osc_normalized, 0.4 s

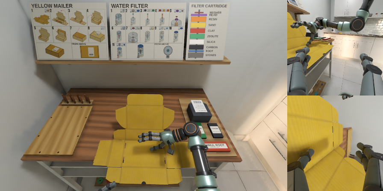R 464 -18 941, -2 88 -47, -1 47 88, 110, tips 0 -64 145, 12 63 147, -12 63 147. L 219 111 925, 29 -96 1, -96 -29 0, 126, tips 0 74 146, 12 -73 146, -12 -73 147. Base. Head 0 41. Camera 135 1 1563, 75 0 -66, 0 -100 0

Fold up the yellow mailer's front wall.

[-0.001, -0.003, 0.000, 0.000, 0.000, 0.000, -0.75, 0.000, 0.000, 0.000, 0.000, 0.000, 0.000, 0.000, 0.000, 0.000, -0.090, -0.438, -0.367, 0.000, 0.000, 0.000, -1.00, 0.000, 0.000, 0.000, 0.000, 0.000, 0.000, 0.000, 0.000, 0.000, 0.000, 0.000, 0.000, 0.000, 0.000]
